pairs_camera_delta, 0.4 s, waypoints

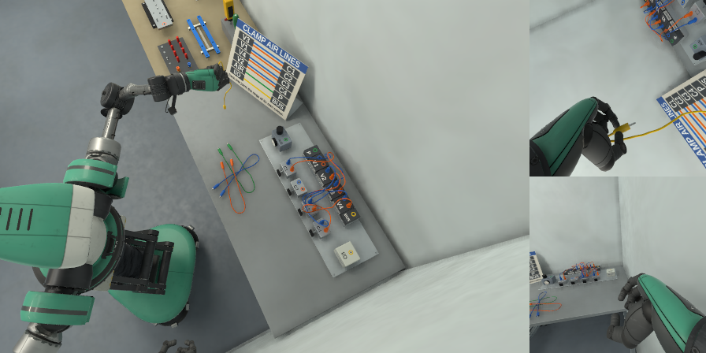R -242 479 997, 13 -39 91, 98 -7 -17, 13, tips 17 27 107, 17 67 108, 6 43 74, -10 41 66, -22 39 60. L -146 -351 1121, 37 -71 59, -92 -37 14, 0, tips 18 -36 107, 19 -57 109, 6 -45 62, -10 -43 56, -22 -42 51. Base. Camera 1425, 0 -37 -93

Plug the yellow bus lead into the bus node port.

R: position x=+0 y=+0 z=+0 grip=+1 thumb thumb_x=+0 thumb_y=+0 thumb_z=+0 index index_x=+0 index_y=+0 index_z=+0 middle middle_x=+0 middle_y=+0 middle_z=+0 ring ring_x=+0 ring_y=+0 ring_z=+0 little little_x=+0 little_y=+0 little_z=+0 | L: position x=+0 y=+0 z=+0 rotation rx=+0.0 ry=+0.2 rz=-0.1 thumb thumb_x=+2 thumb_y=-22 thumb_z=-16 index index_x=+4 index_y=+22 index_z=-17 middle middle_x=+0 middle_y=+0 middle_z=+0 ring ring_x=+0 ring_y=+0 ring_z=+0 little little_x=+0 little_y=+0 little_z=+0 | base forward=+0 left=+0 turn_left=+0.0
